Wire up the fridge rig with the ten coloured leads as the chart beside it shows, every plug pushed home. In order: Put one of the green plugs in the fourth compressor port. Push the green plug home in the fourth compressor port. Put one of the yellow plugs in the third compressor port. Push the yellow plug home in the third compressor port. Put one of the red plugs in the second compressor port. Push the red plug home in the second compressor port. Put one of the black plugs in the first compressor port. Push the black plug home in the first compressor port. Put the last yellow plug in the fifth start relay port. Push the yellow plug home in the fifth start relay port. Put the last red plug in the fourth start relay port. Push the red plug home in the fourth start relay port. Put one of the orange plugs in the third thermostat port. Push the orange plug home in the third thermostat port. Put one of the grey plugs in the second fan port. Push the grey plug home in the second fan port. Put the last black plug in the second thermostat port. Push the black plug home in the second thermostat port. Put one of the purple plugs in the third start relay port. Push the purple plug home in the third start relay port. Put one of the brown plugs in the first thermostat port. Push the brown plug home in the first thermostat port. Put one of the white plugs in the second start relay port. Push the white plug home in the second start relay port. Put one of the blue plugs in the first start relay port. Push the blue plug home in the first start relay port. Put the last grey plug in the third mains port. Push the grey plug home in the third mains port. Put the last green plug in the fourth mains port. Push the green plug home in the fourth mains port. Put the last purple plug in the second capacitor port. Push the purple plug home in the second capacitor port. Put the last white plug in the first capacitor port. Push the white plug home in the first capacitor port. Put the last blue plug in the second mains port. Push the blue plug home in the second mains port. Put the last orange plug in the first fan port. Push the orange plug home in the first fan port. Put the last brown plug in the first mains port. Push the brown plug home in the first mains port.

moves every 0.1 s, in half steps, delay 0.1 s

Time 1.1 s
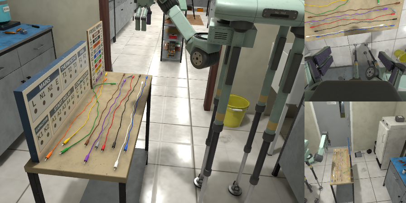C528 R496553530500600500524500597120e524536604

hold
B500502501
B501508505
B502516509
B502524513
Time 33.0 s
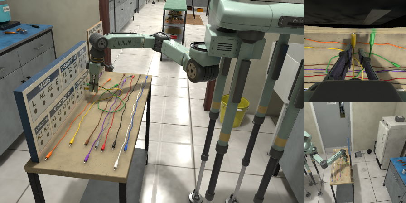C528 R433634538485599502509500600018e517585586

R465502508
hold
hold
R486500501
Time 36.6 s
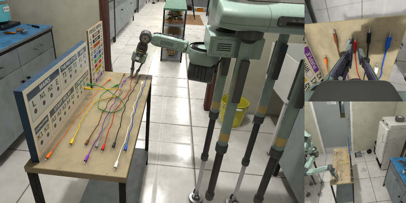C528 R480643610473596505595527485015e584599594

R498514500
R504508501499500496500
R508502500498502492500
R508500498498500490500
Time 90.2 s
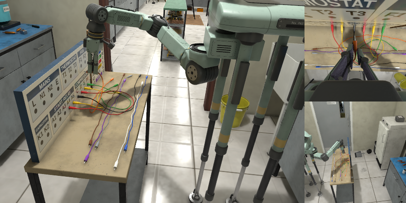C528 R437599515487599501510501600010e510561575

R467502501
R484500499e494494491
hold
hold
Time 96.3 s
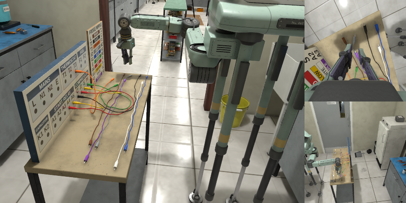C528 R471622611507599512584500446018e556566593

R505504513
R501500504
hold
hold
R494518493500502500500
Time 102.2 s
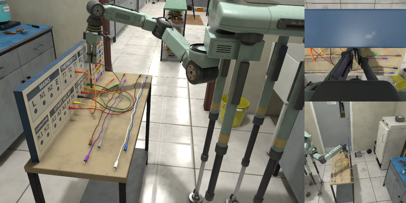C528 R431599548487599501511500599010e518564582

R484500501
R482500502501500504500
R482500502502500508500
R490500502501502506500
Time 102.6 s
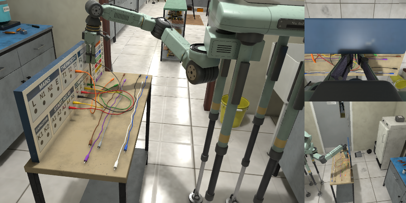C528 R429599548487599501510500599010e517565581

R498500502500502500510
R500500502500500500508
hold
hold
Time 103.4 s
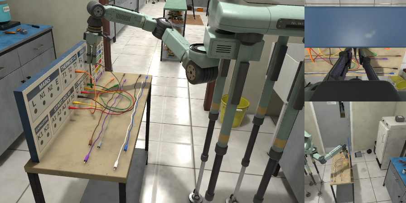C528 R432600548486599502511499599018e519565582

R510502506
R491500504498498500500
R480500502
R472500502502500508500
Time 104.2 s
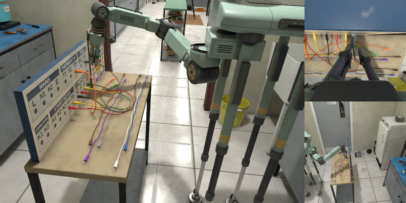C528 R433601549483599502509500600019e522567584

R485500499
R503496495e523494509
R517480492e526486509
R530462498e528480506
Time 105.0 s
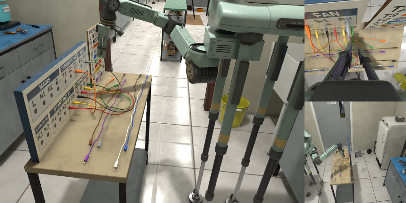C528 R445590553479598504521500598018e533561587

R571502609497560497500e590496519
R569504610497564497500e583496513
R569504608497566497500e577494508
R569506612497566497500e573494505
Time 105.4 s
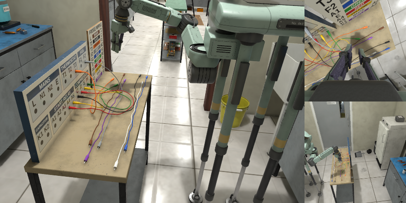C528 R461591576484598510562502579018e551560591

R567520610497566497500e566500502
R563540603500566498500
R557560592500566498500
R551574583498564498500
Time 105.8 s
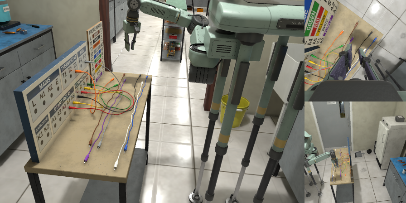C528 R476597599492599514592502539018e566561592

R545584574497564497500e532524505
R538586563499562496500
R531572547500554498500
R524560536500544500500
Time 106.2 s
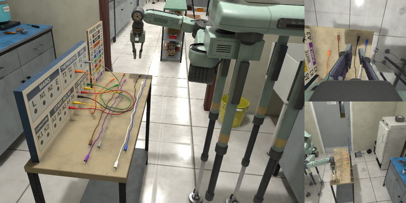C528 R485615613501599514600500492018e573567593

R516544525500530500500
R509528514500516500500
R504514507
hold
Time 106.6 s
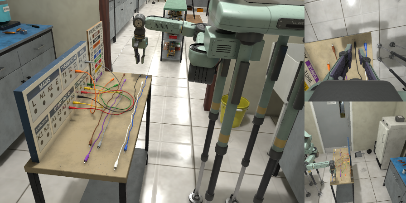C528 R489623618503599513596500473018e575572594

R500500500500500500500
Re500492498
hold
hold
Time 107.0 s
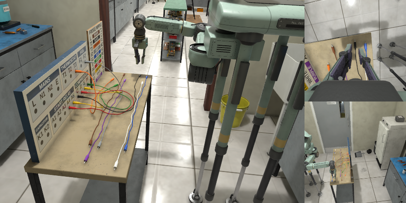C528 R489623619503599513596500472018e575571594

R498518490500498500500
R496540482500496500500
R494560481500494500500
R495568487500492500500e503530505
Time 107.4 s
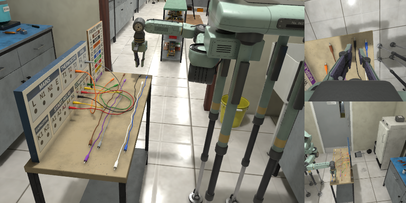C528 R488629616503599513597500474018e575573594

R498568490e499526504
R499554496500496500500
R500538498500498500500
R500528500
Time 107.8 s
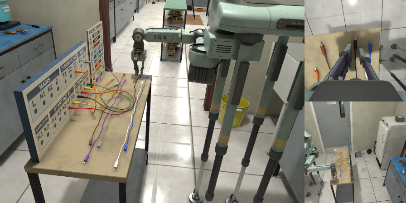C528 R488642614503599514598500478018e576579595

R500516500
R500508500
R500504500
hold
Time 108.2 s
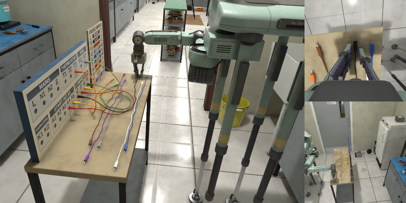C528 R488646614503599514598500478018e575582595

R500502500500500500482
hold
hold
hold
hold
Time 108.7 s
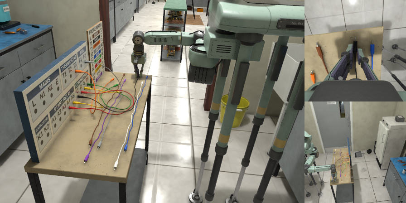C528 R488646614503599514598500478011e576582596

hold
hold
hold
R500480500
R500458500500498500500
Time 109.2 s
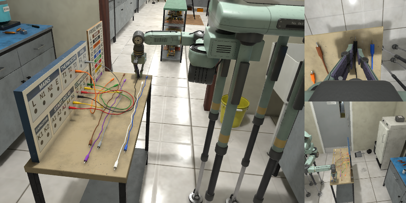C528 R488646614503599514598500478010e576582596

R499434494500492500500e497462495
R495416487500486500500
R490402473500480500500
R486392464500472500500
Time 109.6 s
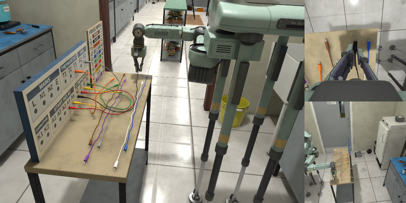C528 R487632613502599514599500484010e576575594

R482392455500468498500e485448489
R480394447500464498500e481446488
R478406437500462498500e477456489
R471416424498462500500e471464490
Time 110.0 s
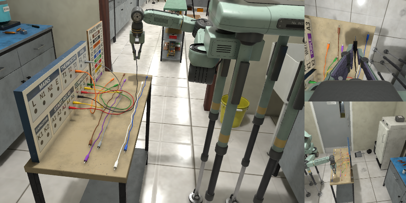C528 R483609604499599514600500507010e573565592

R466434411498462500500e463470492
R464448399500460500500e455474491
R461466394500460500500e449480493
R460480392500462498500e443486494
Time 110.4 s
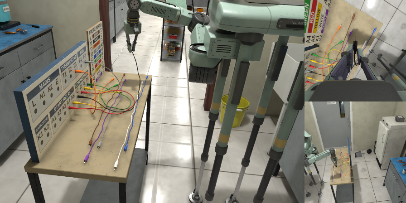C528 R476593585495599513593500536010e565557590

R459490388498460500500e437490493
R460498390498460500500e434492490
R459500388498460500500e430492487
R459500388498462500500e424494482
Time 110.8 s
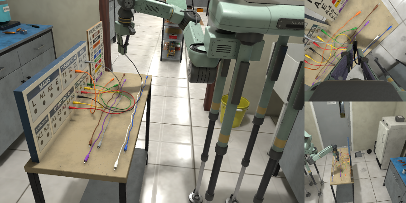C528 R467591561492599511578500563010e552554589

R460500390500462500500e422494478
R460502390500462500500e420494472
R459504386498460500500e417496467
R460508390498460500500e418500463
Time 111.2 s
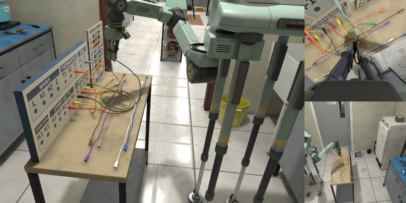C528 R457591536489599509556499583010e534552584

R459512388498462502500e416500455
R458518390498464502500e420504452
R454526400498466500500e421510450
R448532419498470500500
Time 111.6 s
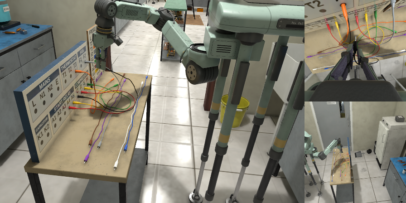C528 R448593512487599505530499595010e515552574

R441528454500476502500
R436520489500482502500
R446510506
R459504509
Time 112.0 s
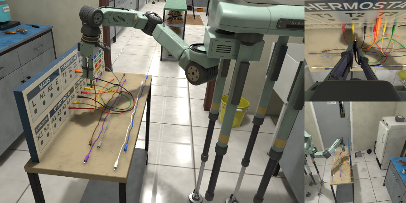C528 R435599501487599502511499599010e502557566

R471502508500500502500e494500493
R480500504
R486498503
R488500503
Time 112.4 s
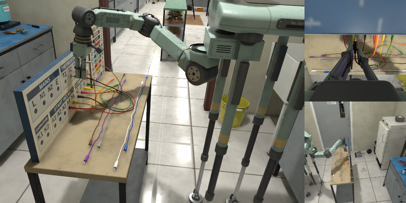C528 R428599502486599502510500599010e499557563

R490502502
R490500502
R492500502
hold
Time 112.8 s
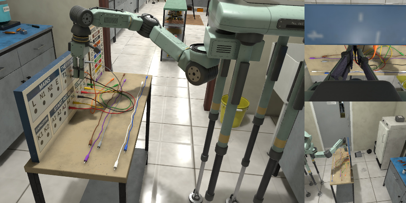C528 R426599502487599502510500599010e498558562

hold
hold
R490500502
R484500503
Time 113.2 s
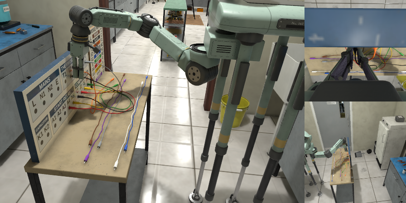C528 R426599502487599502510500599010e498558562

R482500504499500504500
R482500504499502506500
R488500503
R496500501500500502510
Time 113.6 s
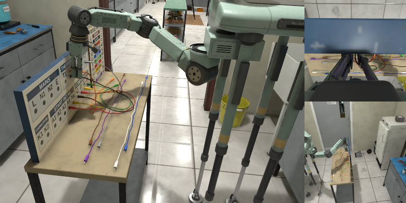C528 R424599502487599501510500599010e497559562

R498500500500500500508
hold
hold
R504500501
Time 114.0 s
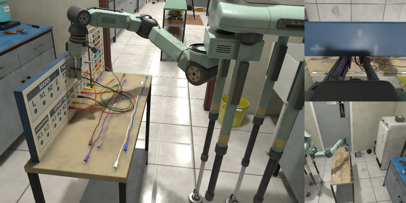C528 R424600502487599501510500599018e497559561

R525506501
R543512501e524496525
R534508505
R512502508
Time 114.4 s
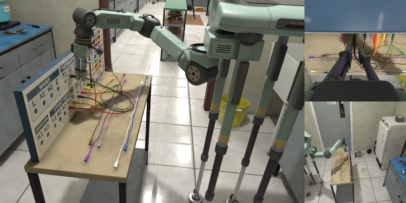C528 R430601502486599502510500599018e500558564

R491502506500500500500
R480502504500500502500
R472500504500500508500
R465500508501500514500
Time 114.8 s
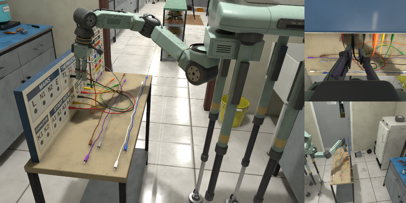C528 R429601503485599501510500600019e500559565

R465500510
R467500509500504510500
R467500507
hold
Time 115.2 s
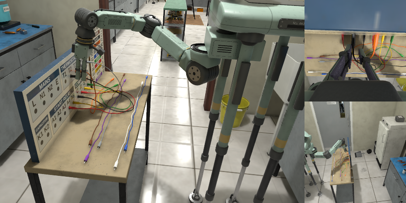C528 R429601503483599502508500600019e500559566

R469500507
R486500501
R503496495e514486507
R515482493e516482507
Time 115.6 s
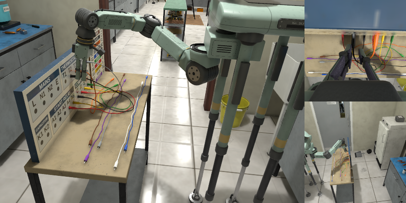C528 R429601503482598502509500600018e501559566

R527464490e508498507
R543450480500492502500e500504502
R552448464500482500500
R555466431502468498500
